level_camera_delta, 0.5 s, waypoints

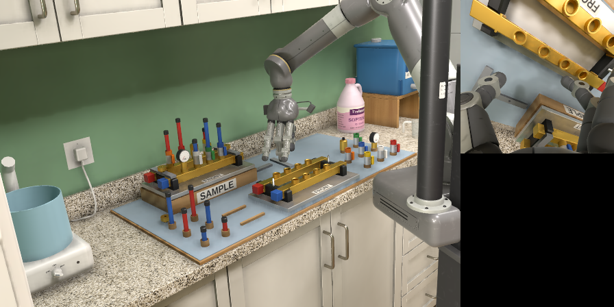R 138 505 1522, 0 100 -6, -37 -6 -93, 94, tips 0 -66 176, 30 121 160, 0 52 178, -30 124 158. Camera 1502, -3 31 95, 100 9 0

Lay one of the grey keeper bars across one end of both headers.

R501501529501584499460t500517500i500504496m500475483r500501499
